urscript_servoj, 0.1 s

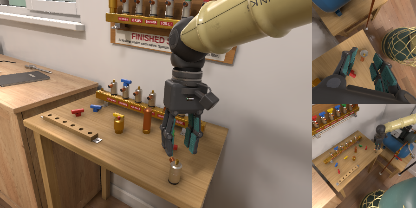R joints 119 44 55 122 102 74 11, 602 -178 873, -6 -10 -99, -85 52 0, 46. Torso joints 560. Camera 283 -379 1131, 68 61 -40, 70 -71 9
servoj([2.0703, 0.7671, 0.9595, 2.1310, 1.7728, 1.2974, 0.1881])
rq_move(149)
set_torso([0.560])

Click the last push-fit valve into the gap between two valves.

servoj([2.0618, 0.7692, 0.9494, 2.1364, 1.7608, 1.2929, 0.1808])
